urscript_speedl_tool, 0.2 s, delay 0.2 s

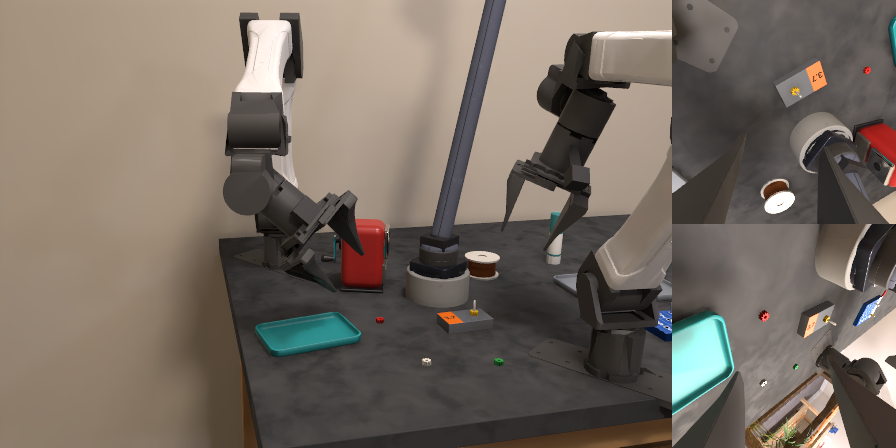R 13 307 874, 76 65 -7, 58 -63 52, 66. L 261 245 846, -31 94 16, -88 -35 32, 58. Camera 392, 0 27 96, 100 -1 0

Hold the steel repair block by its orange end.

speedl(in_tool([-0.058, 0.019, 0.126, -0.16, 0.39, -1.32]), a=5) # right
rq_move(31) # right
speedl(in_tool([0.000, -0.016, 0.078, 0.03, 0.74, 1.20]), a=5) # left
rq_move(58) # left
